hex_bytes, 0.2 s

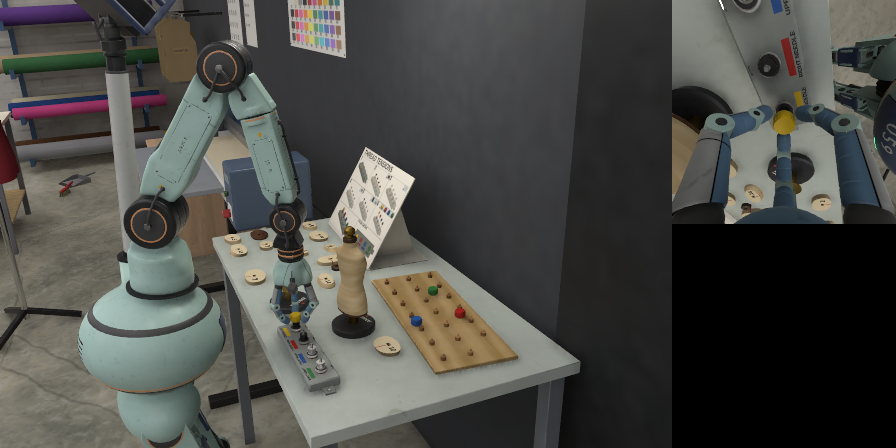R -130 720 1302, 0 100 0, -90 0 44, 31, tips 0 -24 147, 20 12 147, -20 11 146. Base. Camera 782, -2 35 94, 100 5 0

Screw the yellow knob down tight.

8008008007FF80082AD8F80084C7FF7CF7DA7FF8347E5801800800800
